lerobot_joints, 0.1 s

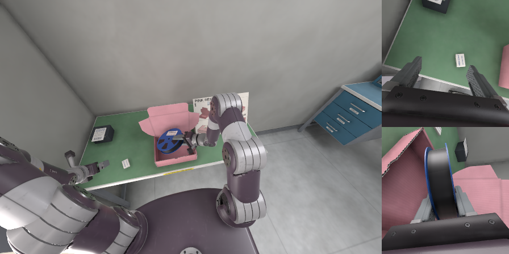R joints 2 35 31 110 -64 -62 94, 465 -25 165, 45 78 -44, 22 39 90, 40. L joints 48 17 22 128 125 29 17, 377 403 189, 61 7 -79, 12 -99 0, 94. Torso joints 805. Base. Head -12 50. Camera 18 -15 816, 63 -13 -77, -21 -98 0
{"right_j1.pos": 1.9, "right_j2.pos": 34.8, "right_j3.pos": 30.8, "right_j4.pos": 110.2, "right_j5.pos": -64.0, "right_j6.pos": -61.9, "right_j7.pos": 94.0, "right_grip.pos": 43, "left_j1.pos": 47.6, "left_j2.pos": 16.9, "left_j3.pos": 21.7, "left_j4.pos": 128.5, "left_j5.pos": 124.9, "left_j6.pos": 29.1, "left_j7.pos": 17.0, "left_grip.pos": 100, "t1.pos": 804.8, "forward.pos": 0.0, "left.pos": 0.0, "turn_left.pos": 0.0, "pan.pos": -12.0, "tilt.pos": 50.0}

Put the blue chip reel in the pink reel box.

{"right_j1.pos": 0.6, "right_j2.pos": 39.1, "right_j3.pos": 31.1, "right_j4.pos": 106.4, "right_j5.pos": -62.4, "right_j6.pos": -60.5, "right_j7.pos": 93.2, "right_grip.pos": 32, "left_j1.pos": 47.6, "left_j2.pos": 16.9, "left_j3.pos": 21.7, "left_j4.pos": 128.5, "left_j5.pos": 124.9, "left_j6.pos": 29.1, "left_j7.pos": 16.9, "left_grip.pos": 100, "t1.pos": 804.9, "forward.pos": 0.1, "left.pos": -0.1, "turn_left.pos": 0.0, "pan.pos": -11.9, "tilt.pos": 50.0}
